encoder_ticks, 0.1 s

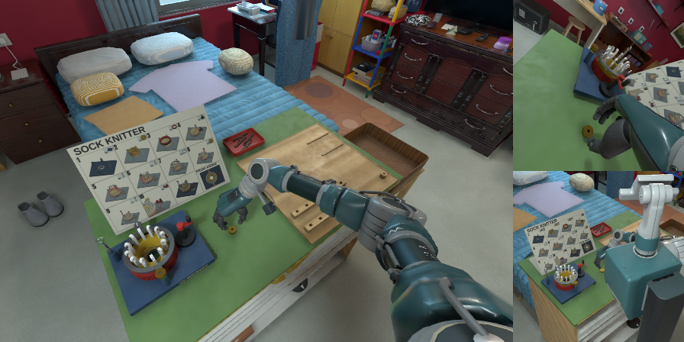R joints 45 35 -61 71 91 -60 -69, 547 -103 55, 1 0 -100, 8 100 1, 32, tips 15 23 125, 24 70 125, 6 70 125, -10 40 66, -21 39 59. Torso joints 805. Base. Head -20 47. Camera 129 -31 745, 64 -23 -73, -34 -94 0
2559,2449,1353,2854,3087,1369,1262,32,15,23,125,24,70,125,6,70,125,-10,40,66,-21,39,59,805,0,0,2048,1821,2583

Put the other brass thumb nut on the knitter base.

2556,2437,1352,2835,3085,1374,1250,32,15,23,125,24,71,125,6,71,125,-10,40,65,-21,39,59,805,0,0,2048,1820,2583
